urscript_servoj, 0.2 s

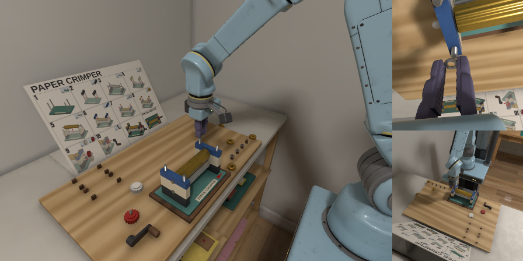R joints -14 22 -9 113 -9 52 -11, 499 53 954, 0 -1 -100, 0 100 -1, 15. Torso joints 478. Camera 207 479 1277, 50 -69 -52, -81 -59 2
servoj([-0.2523, 0.3899, -0.1628, 1.9792, -0.1631, 0.9113, -0.1983])
rq_move(203)
set_torso([0.478])

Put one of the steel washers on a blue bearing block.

servoj([-0.2545, 0.3960, -0.1599, 1.9764, -0.1582, 0.9065, -0.1941])
rq_move(255)
